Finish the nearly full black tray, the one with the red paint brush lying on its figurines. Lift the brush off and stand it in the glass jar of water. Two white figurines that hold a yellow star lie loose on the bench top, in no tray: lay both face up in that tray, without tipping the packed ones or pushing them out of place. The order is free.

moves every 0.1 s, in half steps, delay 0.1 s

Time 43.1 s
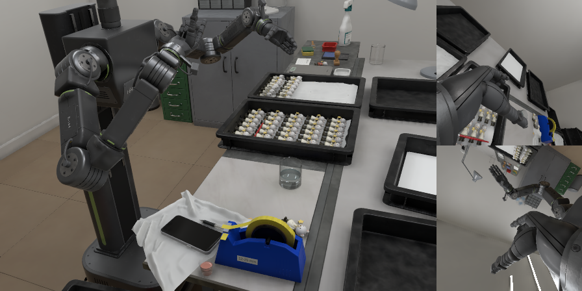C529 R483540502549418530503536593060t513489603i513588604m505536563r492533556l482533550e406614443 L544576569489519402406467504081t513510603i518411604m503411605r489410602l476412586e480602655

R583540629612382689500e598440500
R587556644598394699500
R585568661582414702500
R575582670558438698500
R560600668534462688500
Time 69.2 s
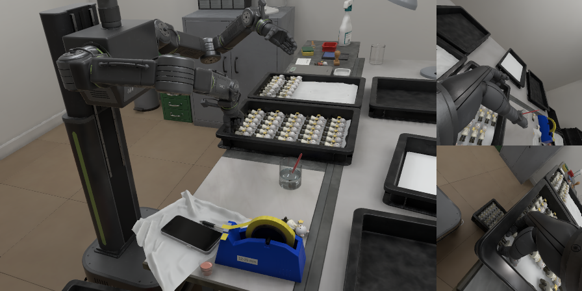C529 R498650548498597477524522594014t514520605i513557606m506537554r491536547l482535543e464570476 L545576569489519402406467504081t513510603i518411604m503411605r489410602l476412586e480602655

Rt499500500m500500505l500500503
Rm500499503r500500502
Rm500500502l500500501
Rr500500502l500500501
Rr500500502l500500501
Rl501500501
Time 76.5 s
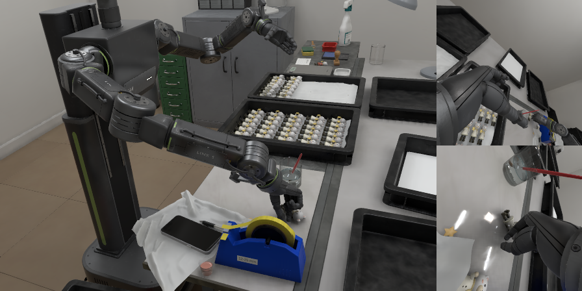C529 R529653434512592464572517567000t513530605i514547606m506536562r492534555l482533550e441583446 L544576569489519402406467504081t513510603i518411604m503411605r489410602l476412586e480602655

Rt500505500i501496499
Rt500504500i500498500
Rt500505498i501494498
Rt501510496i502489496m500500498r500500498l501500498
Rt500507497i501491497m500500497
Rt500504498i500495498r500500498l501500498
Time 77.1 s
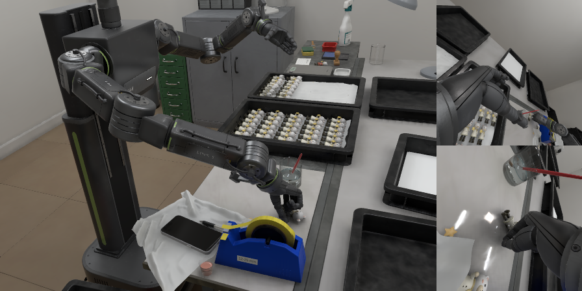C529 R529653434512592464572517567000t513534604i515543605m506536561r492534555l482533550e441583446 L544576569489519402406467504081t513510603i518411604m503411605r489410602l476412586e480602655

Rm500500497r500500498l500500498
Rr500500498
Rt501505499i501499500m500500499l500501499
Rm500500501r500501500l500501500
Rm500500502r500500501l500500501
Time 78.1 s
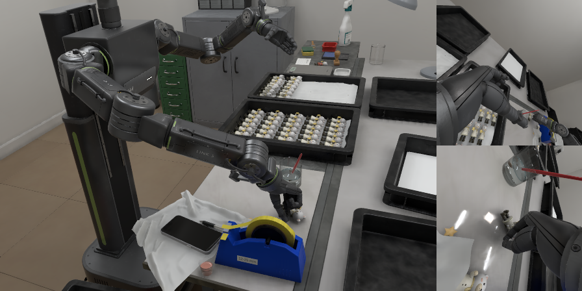C529 R529652434512592464572517567000t512533604i514544605m506536559r492534553l482533548e440582446 L544576569489519402406467504081t513510603i518411604m503411605r489410602l476412586e480602655

R488440518500508500500l500500501
R485438535500514500500r500500502l500500501
R481446551500518500500r500500501
R481458551502520501500l501500501e485446492
R482470540502516501500e495456497
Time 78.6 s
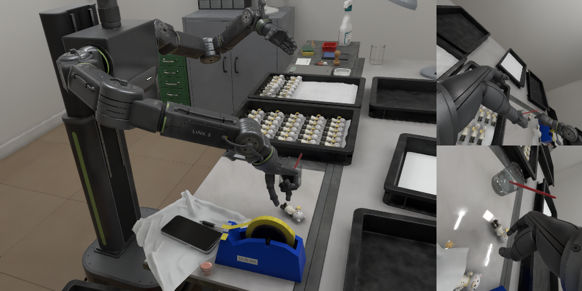C529 R527641440509592462577517561017t512518604i513560605m506536562r492534555l482533549e436573442 L544576569489519402406467504081t513510603i518411604m503411605r489410602l476412586e480602655

R488482524t501500500
Rt501501500i500499500
hold
hold
R499500502
R504510505
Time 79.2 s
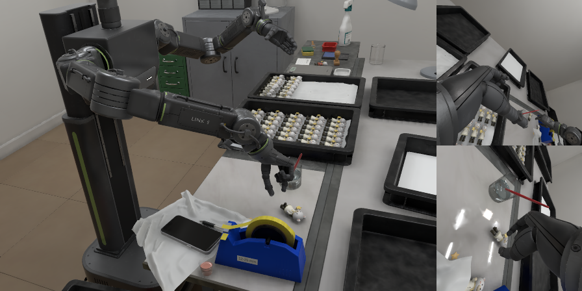C529 R525638444506593463580517557017t513519604i513560605m506536562r492534555l482533550e435567441 L544576569489519402406467504081t513510603i518411604m503411605r489410602l476412586e480602655

R509524510499498498500
R517538516499494498500
R522546519
R522548519500494500500
R518546514
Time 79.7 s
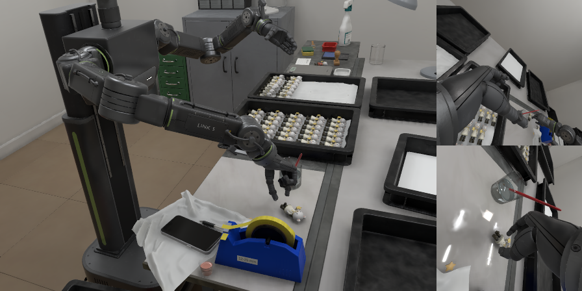C529 R528644447508593463579517559016t513519604i513560605m506536562r492534555l482533550e438570444 L544576569489519402406467504081t513510603i518411604m503411605r489410602l476412586e480602655

R513540509
R508532506499498498500
R503526503
R498520501
R498514501
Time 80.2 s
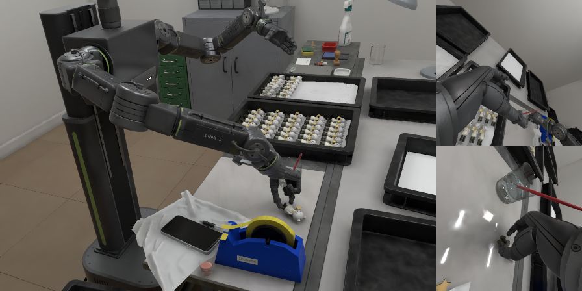C529 R531652449508593463578517560016t513519604i513560605m506536562r492534555l482533550e442577447 L544576569489519402406467504081t513510603i518411604m503411605r489410602l476412586e480602655

hold
R498500501
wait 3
Rt500501500i500498500
Rt500503500i500496500
Ri500496500
Rt500503500i500496500
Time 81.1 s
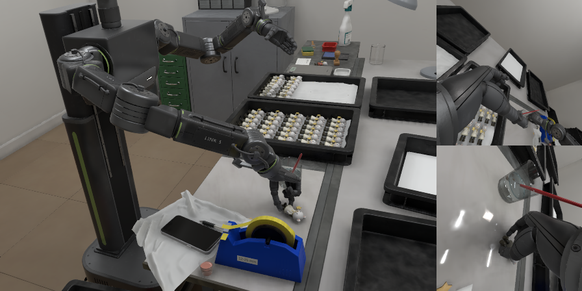C529 R531653449509593463578517560015t513520604i513558605m506536562r492534555l482533550e442578447 L544576569489519402406467504081t513510603i518411604m503411605r489410602l476412586e480602655

Rt500503500i500496500
Ri500496500
Rt499503500i500495500
Rt500501500i500498499
Rt500506499i501494498m500500499r500500499l500500499
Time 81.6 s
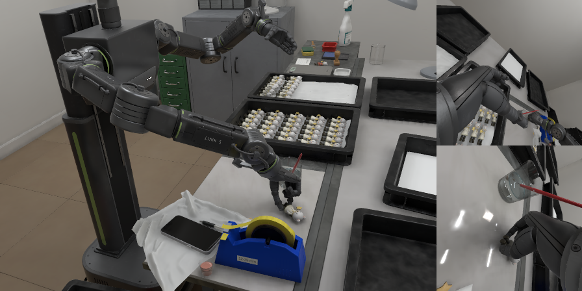C529 R531653449509593463578517560009t513523604i513553606m506536562r492534555l482533550e442578447 L544576569489519402406467504081t513510603i518411604m503411605r489410602l476412586e480602655

Rt501510498i501491497m500500497r500500497l500500498
Rt501510497
Rt501511497i501490497m500500497l501500498
Rm500500497r500500498l501500498
Ri502490497r500500498
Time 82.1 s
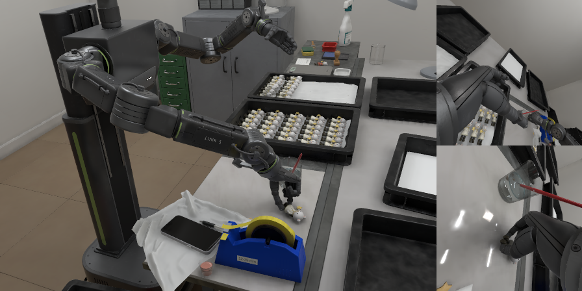C529 R531653449509593463578517560007t513524604i513552605m506536559r492534553l482533548e442578447 L544576569489519402406467504081t513510603i518411604m503411605r489410602l476412586e480602655

Rm500500497r500500498l500500498
hold
Rm500500498r500500498l500500498
R494490502
R489474505i501490497m500501498r500501498l500501499
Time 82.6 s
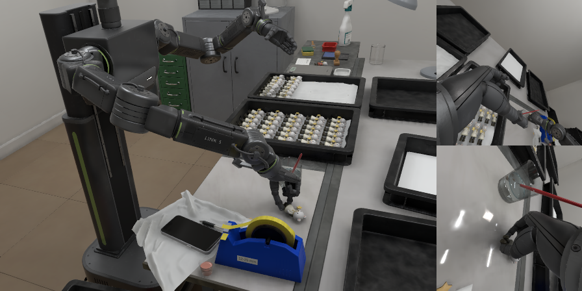C529 R531653449509593463578517560007t513524604i514552605m506537555r492534550l482533545e442578447 L544576569489519402406467504081t513510603i518411604m503411605r489410602l476412586e480602655

R476456511e485460483
R459444517e473444476
R447436525
R439434533501498502500r499501499l500501499
R437436550501494504500
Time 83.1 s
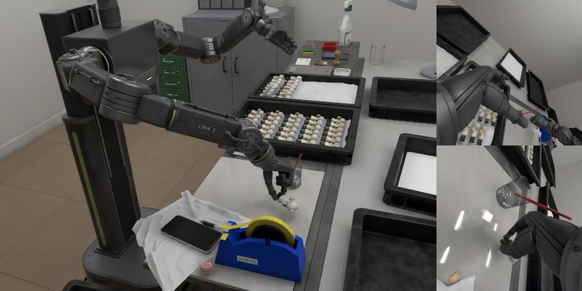C529 R526645451509592463578517560008t513524604i513552605m506538553r492535548l482534544e438569443 L544576569489519402406467504081t513510603i518411604m503411605r489410602l476412586e480602655

R437444575501486504500
R442452599502480506500e480454495
R446458614502476508500
R453464625502472508500
R461472631502470508500
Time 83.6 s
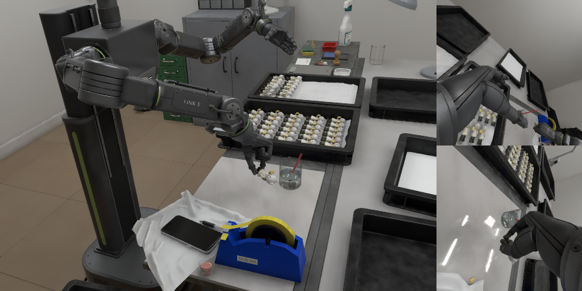C529 R514634467510593464571518568008t513524604i513552605m506538553r491535547l482535543e431559440 L544576569489519402406467504081t513510603i518411604m503411605r489410602l476412586e480602655

R473478636502470508500
R486484639502470508500e558482544
R497490640502470508500e569486556
R505494640502470508500t502510497r500501499e576496564
R511498638502470508500e578504572
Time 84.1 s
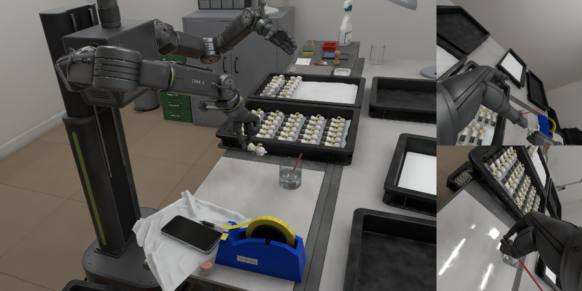C529 R509629495513594467554521581008t513524604i513552605m506538553r491535547l482535543e439554447 L544576569489519402406467504081t513510603i518411604m503411605r489410602l476412586e480602655

R514500637502470508500e577512578
R518502636502472508500e574518583
R520504635504472507500e569522587
R519512623504474505500
R514526604503480503500
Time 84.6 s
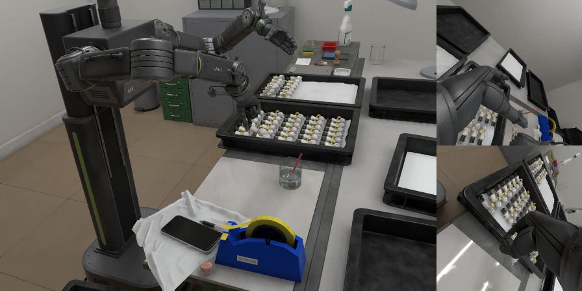C529 R513630524513595471535523591008t514524604i513552605m506538553r491536547l482535543e455556463 L545576569489519402406467504081t513510603i518411604m503411605r489410602l476412586e480602655

R508536576502486501500
R505542548
R503536526
hold
hold
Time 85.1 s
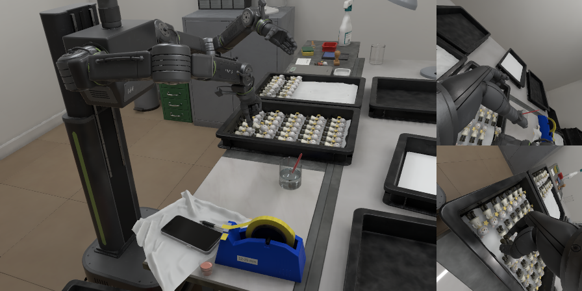C529 R516637540514595473525523594008t514525604i513552605m506538553r491536547l482535543e463562475 L545576569489519402406467504081t513510603i518411604m503411605r489410602l476412586e480602655

hold
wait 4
R497498497
hold
hold
hold
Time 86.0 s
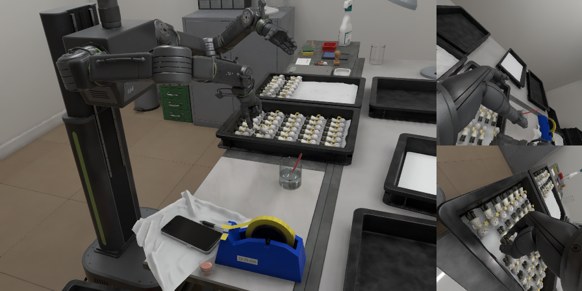C529 R516638540514595473525523594008t514525604i513552605m506538553r491536547l482535543e463563475 L545576569489519402406467504081t513510603i518411604m503411605r489410602l476412586e480602655

R498514499
R498528501
R498542501
R498548501e508524514
R498546499e508522514
